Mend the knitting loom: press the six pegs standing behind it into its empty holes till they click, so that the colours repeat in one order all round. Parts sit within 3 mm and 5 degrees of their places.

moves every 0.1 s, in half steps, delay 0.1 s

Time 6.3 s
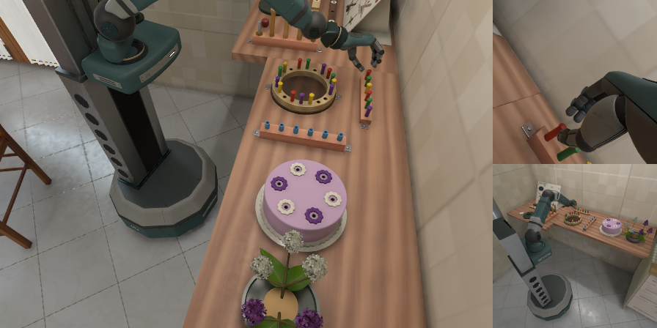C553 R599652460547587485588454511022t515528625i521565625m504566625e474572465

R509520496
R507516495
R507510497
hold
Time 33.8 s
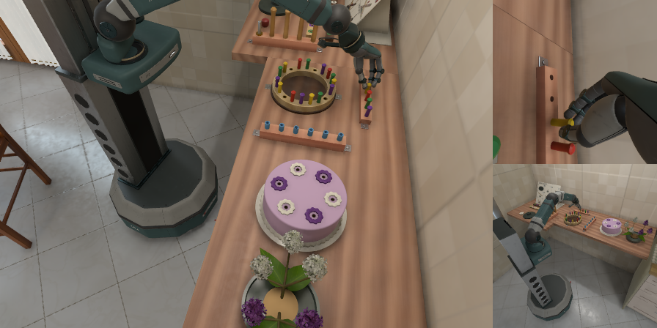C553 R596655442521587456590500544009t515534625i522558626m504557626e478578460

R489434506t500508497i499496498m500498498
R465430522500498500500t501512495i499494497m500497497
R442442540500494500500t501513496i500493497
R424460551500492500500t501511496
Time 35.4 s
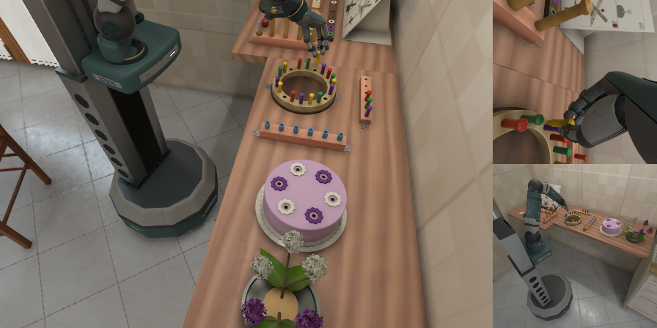C553 R558645468528587459583500556007t515535624i521557625m504557625e449547470

hold
hold
R502504500502502502500
R502508500503504505500
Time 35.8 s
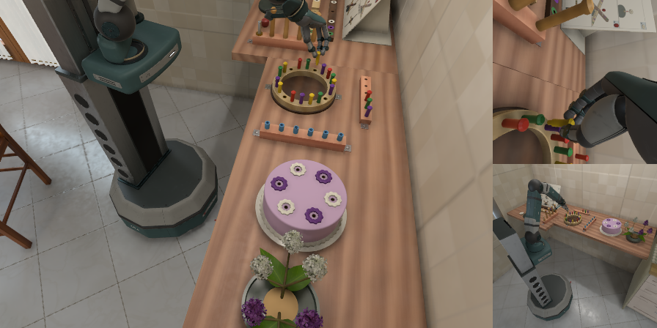C553 R558645467527587459583500556007t515535624i521557625m504557625e449547469

R502514500505504507500
R502516498504506509500
R502518498
R500516500502502502500
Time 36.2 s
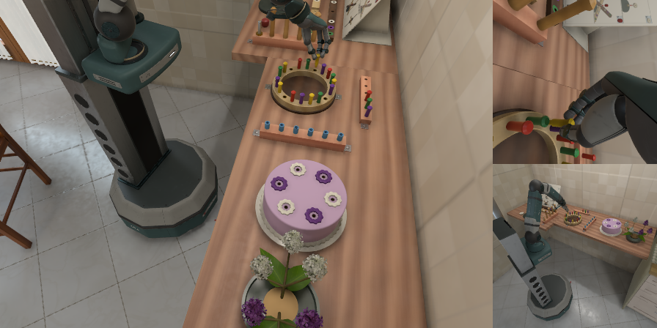C553 R558648467521590461585503553007t515535624i521557625m504557625e452549469

R500512500
R500510500
hold
hold
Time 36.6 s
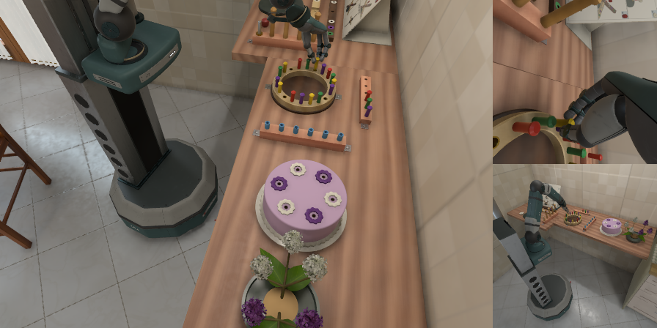C553 R559651468521590461585503552007t515535624i521557625m504557625e453550469

hold
R498506500t501512496i499492497m501496498
R496512497t502517494i499489496m501495497
R496520497t502518493m500494497
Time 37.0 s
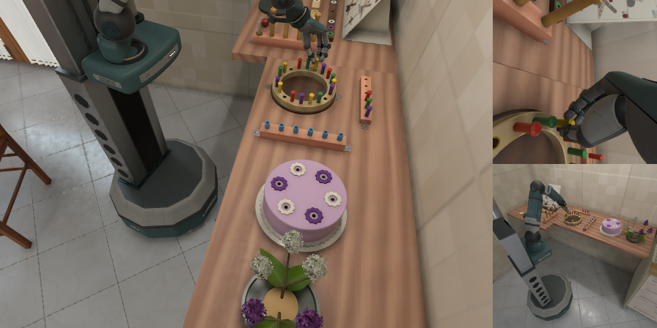C553 R558651468521590461585503552006t515535624i521557625m504556625e453550469

R496528497t502520492i499487495
R498532498t502522491i499486494m500493497
R499534496i499485494m501492497
R499526496
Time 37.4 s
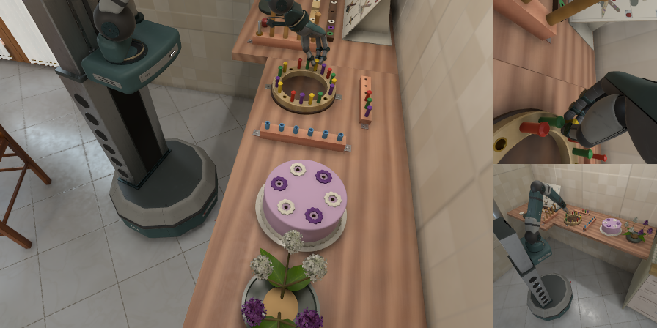C553 R558654468521590461585502552003t514538623i521556625m503556625e455551469

R499516496
R499510496t504520492
R501504496
R501502496
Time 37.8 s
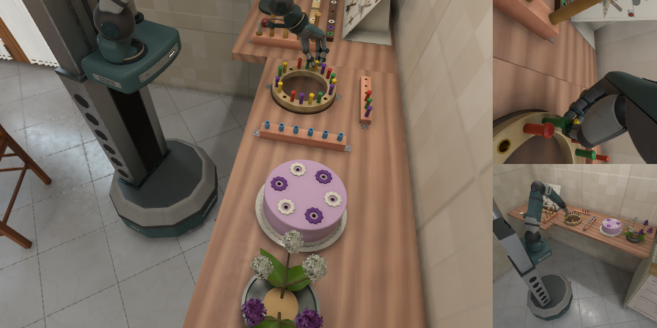C553 R558655468521590461585503552003t514538623i521556625m504556625e455551469

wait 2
R500502498t501511496i500493497m500496498
R500500498t499500500i500499500m500499500
R500498498t500498500i500502500m500502500
R500494498t500496500i500504500m500504500
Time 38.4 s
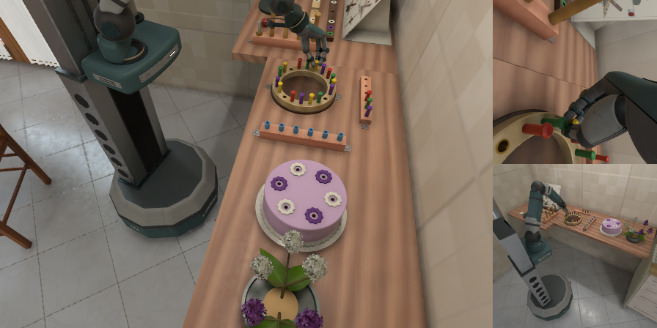C553 R558655468521590461585503552004t514537623i521556625m504556626e455551469

R501482496t500493500i500508500m500509499
R503470494t501492500i500509500m500510499
R505458493507510495500t501495501i500506501m500506500
R508456487516520491500i500502500m500501500
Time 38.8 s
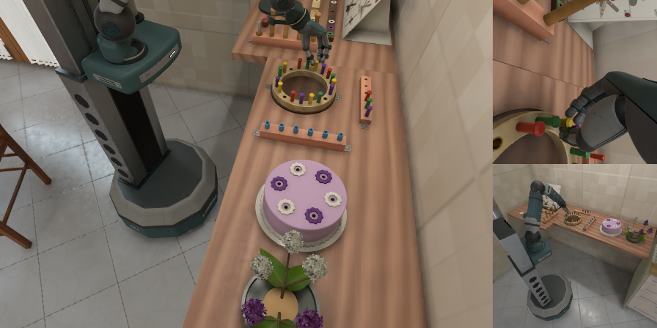C553 R559650467521590461585503552021t514529624i521565625m504566625e452549469

R519464475521526488500
R527478466521528488500t500501500i500499500
R534492459521528488500
R534498457521526488500
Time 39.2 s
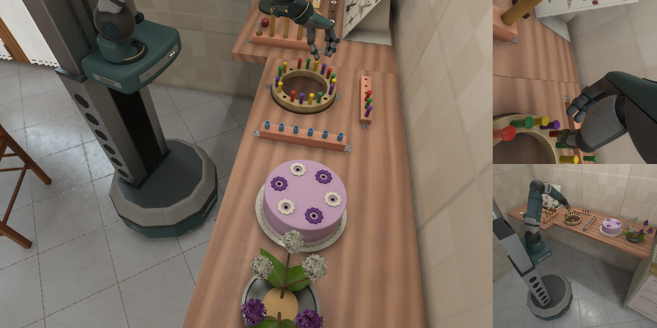C553 R563644462522593471593489534022t515528624i521565625m504566625e452549467

R532502457521526486500
R532504457521526486500
R534504457521526484500
R535504455521526484500
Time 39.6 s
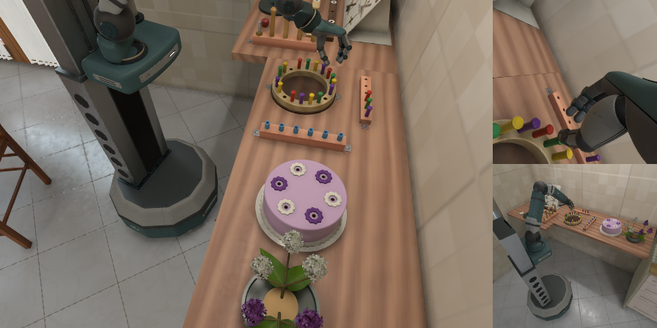C553 R569644455525595479596478516022t515528624i521565625m504566625e455552464

R532504457523524484500
R532504457523524484500
R535504455523524484500
R535506455524522482500
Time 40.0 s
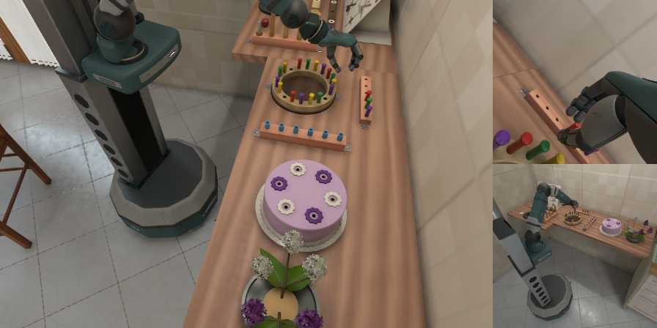C553 R577645447533594490594466493022t515529624i521565625m504566625e460556461

R535508455524522482500
R534512457522520482500
R540520459517516487500
R544528461510510492500
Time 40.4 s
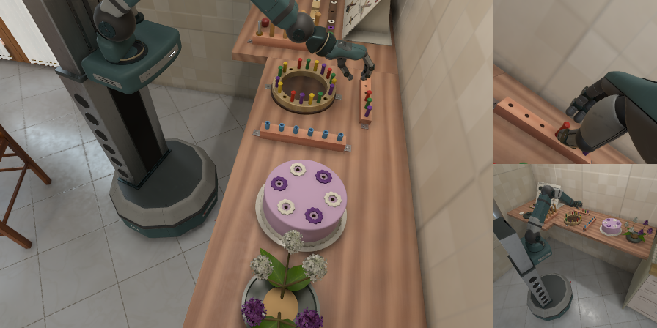C553 R586647437545589500585457470022t515529624i521565625m504565625e467564456

R540534473505506497500
R530536483
R520530493
R511520498
